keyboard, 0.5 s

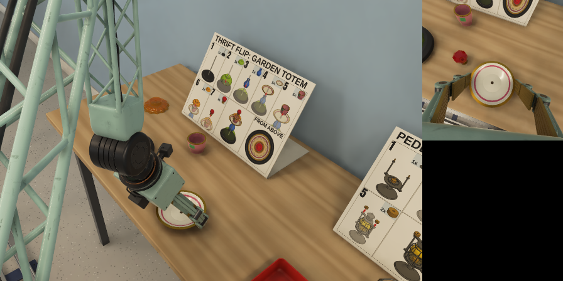R -73 782 663, 27 90 35, 79 0 -61, 128. Base. Camera 807, 1 64 77, 100 -1 0

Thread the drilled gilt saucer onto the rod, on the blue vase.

> a17 r46 w23 x10
